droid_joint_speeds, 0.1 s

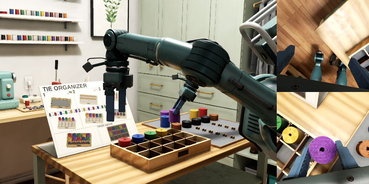R joints 73 93 -58 126 -93 74 24, 411 -375 137, 50 9 -86, 18 -98 0, 51. L joints 125 26 -112 68 -60 97 -142, 533 182 242, 0 0 -100, 0 -100 0, 110. Torso joints 268. Base. Camera 289 1025 443, 21 -97 -16, -98 -21 2

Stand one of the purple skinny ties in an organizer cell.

[-0.11, -0.24, -0.03, 0.18, -0.13, -0.09, 0.12, 0.59, 0.00, 0.00, 0.00, 0.00, 0.00, 0.00, 0.00, 0.00, 0.000, 0.000, 0.000, 0.00]
